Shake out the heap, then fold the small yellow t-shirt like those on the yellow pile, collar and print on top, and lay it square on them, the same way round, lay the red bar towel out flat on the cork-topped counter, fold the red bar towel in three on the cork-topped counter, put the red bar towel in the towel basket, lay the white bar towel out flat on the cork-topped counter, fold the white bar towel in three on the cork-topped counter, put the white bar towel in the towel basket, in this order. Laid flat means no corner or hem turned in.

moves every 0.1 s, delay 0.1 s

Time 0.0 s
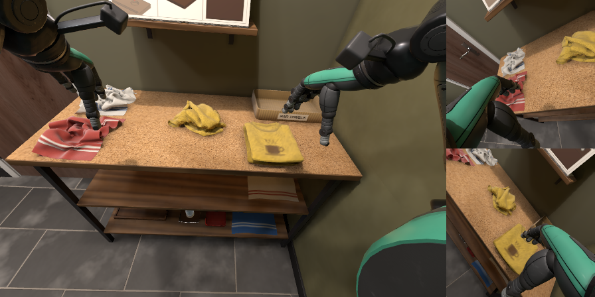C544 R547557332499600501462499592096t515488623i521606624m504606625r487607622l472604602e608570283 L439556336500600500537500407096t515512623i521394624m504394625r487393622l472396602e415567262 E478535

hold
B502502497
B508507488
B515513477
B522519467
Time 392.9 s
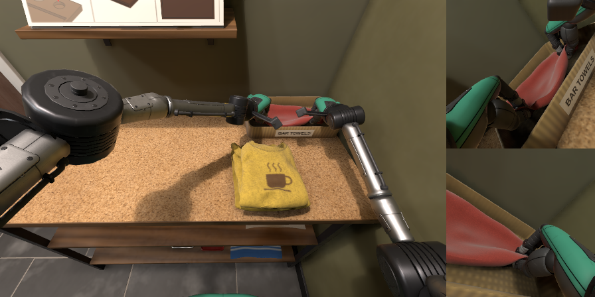C547 R583608389508591540519459589000t515537625i522551626m504552626r487547622l472549610e582593265 L537606385522591535450541424000t518463625i521448626m508452626r487453622l473451609e453540300 E500538

R500498495t500487499i500519500m500516500r500522501l500521500 L502498497t497515500i500483500m498477501r499477500l500477500
R501497494t500483500i499521499m500513500r500516500 L502497497t497518500i500482500m499482500r500482500
R501496494t500483501i499516499m500512501r501508499 L502495498i500484500m499487499r501490499
R501493495t500493500i499506499m500506500r500506499l501506499 L501494499t500506500i500494499r501496499l501496499
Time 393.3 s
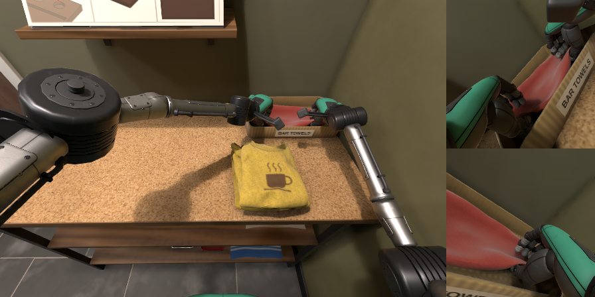C547 R583607387508591540519459589032t515523625i521571625m504569625r487568622l472570610e583593263 L538605384522591535450541423033t515478624i521430626m504430626r487429622l472428610e453539300 E500538

R501491495i500501500m500503500 L502492499t500501500
R500489495r500503500 L502489499m500499500r500499500e497496501
R500485496 L502486499e496496501
R500482496501500500500 L500484498500499499500
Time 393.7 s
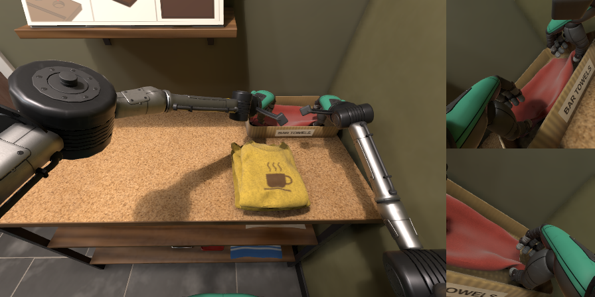C547 R583602385508591540519459589036t515521624i521572625m504572625r487572622l472574609e584593263 L539600383522591534450541423036t515479624i521428625m504428625r487428621l473426609e452537301 E500538

R500479495502500499500 L501480496501500499500
R499478492503500499500 L499479494503500498500
R498474491504500499500 L498476493504500498500
R496472491505500499500 L496474492504500497500
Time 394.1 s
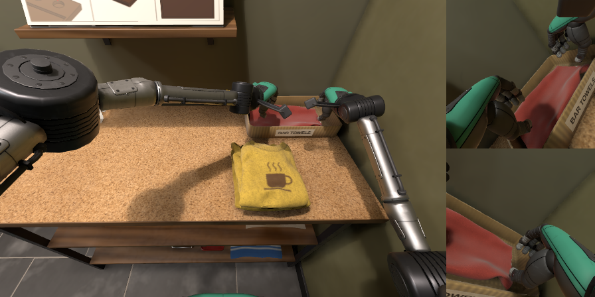C547 R583592382510589544519455587036t515521624i521572625m504572625r488572622l472574609e586593261 L539591381524589538452545425036t515479624i521428625m504428625r487427622l473426609e447534301 E500538

R495471491506500499500 L494473491505500496500e479491499
R493472491506500499500 L492473490506500496500
R491472492506500498500 L491473490506500497500
R489475493506499498500 L490477491504500497500
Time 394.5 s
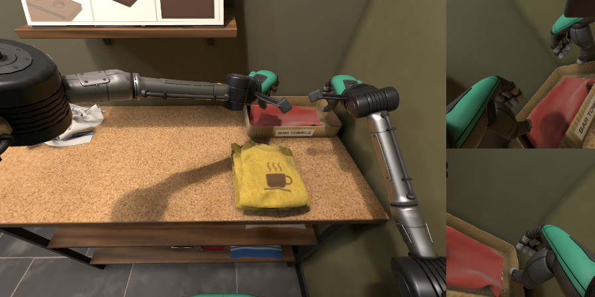C547 R581581379511585551518448583036t515521624i521572625m504572625r488572622l472574609e586594260 L536580378528585545454553429036t515479624i521428625m504428625r487427622l473426609e439531301 E500538

R489480494505499499500 L489481493503501497500
R491486495504500500500 L490487495503501498500
R492491497 L492491497502500499500
R496495499501500499500
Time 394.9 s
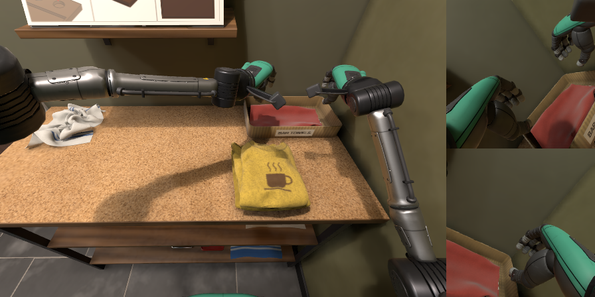C547 R576573376512581557517442579036t515521624i521572625m504572625r488572622l472574609e585595260 L532573375532581549456558432036t515479624i521428625m504428625r487427622l473426609e430530299 E500538

R499498500
hold
hold
hold
L499499499
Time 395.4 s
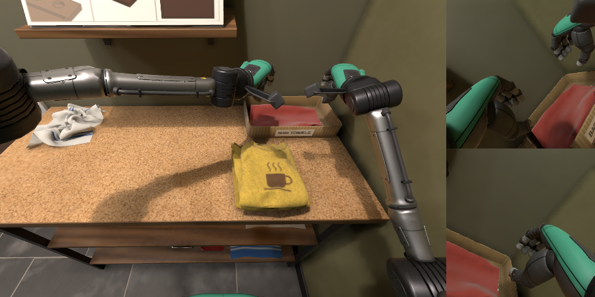C547 R576573376512581558516441579036t515521624i521572625m504572625r488572622l472574609e585595260 L531572375532581549456558432036t515479624i521428625m504428625r487427622l473426609e430530299 E500538

B500501500
B499505500
B497511500
R498498499 B496517500
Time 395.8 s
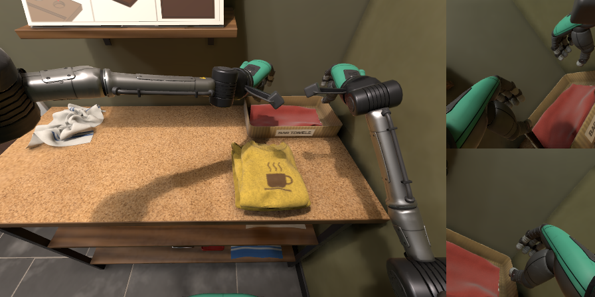C547 R575573376512581558516441579036t515521624i521572625m504572625r488572622l472574609e583595259 L531573375531581549456558432036t515479624i521428625m504428625r487427622l473426609e428530298 E500538

L497498499501500499500 B495523500
B493529500
L499500500 B492534500
B491539500
